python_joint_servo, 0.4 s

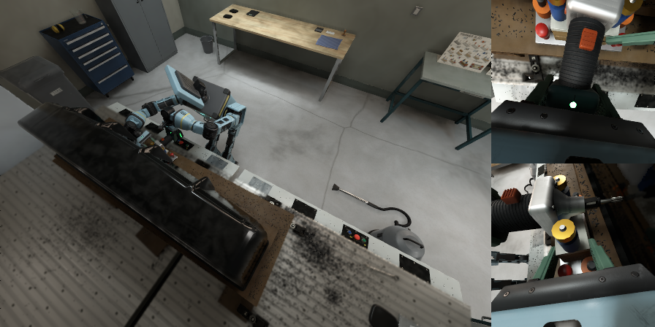R joints 116 35 -65 70 121 -80 -53, 618 -124 309, 0 78 -62, 100 0 0, 56. L joints 143 5 -83 87 -85 96 -105, 493 -51 343, 31 -3 -95, -13 -99 -1, 70. Torso joints 362. Base. Camera 929 848 1383, -43 -25 -87, -51 86 1
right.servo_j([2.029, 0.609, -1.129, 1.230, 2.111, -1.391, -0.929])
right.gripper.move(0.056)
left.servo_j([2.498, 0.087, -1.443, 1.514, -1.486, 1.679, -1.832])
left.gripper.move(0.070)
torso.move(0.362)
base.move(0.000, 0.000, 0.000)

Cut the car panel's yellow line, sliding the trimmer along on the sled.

right.servo_j([2.027, 0.636, -1.124, 1.205, 2.120, -1.426, -0.962])
right.gripper.move(0.016)
left.servo_j([2.498, 0.030, -1.452, 1.436, -1.496, 1.674, -1.852])
left.gripper.move(0.060)
